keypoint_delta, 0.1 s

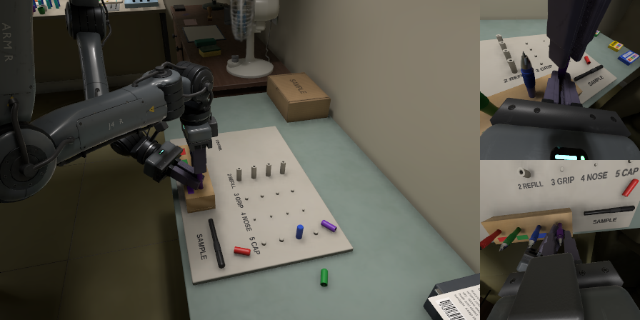R -96 497 645, 0 100 0, 32 0 -95, 19. L -105 550 649, 86 34 -38, -41 0 -91, 11. Base. Camera 1409, 0 60 80, 100 0 0

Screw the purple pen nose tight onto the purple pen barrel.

R500500499484500491517500512 L500500500504500510495500490 B500500500
